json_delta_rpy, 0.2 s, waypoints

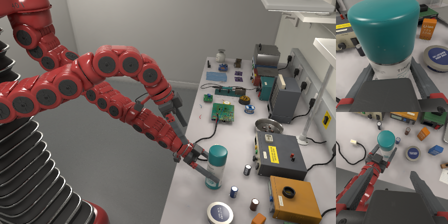R 766 48 1130, 43 14 -89, 31 -95 0, 80. L 890 112 919, 89 -6 -45, -7 -100 0, 66. Camera 921 -527 1601, -29 78 -55, 94 34 0

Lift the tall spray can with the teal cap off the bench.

{"right": {"position": {"x": 0.3, "y": 0.3, "z": -0.1}}, "left": {"position": {"x": -3.2, "y": -2.7, "z": 22.9}, "grip": 0.65}}
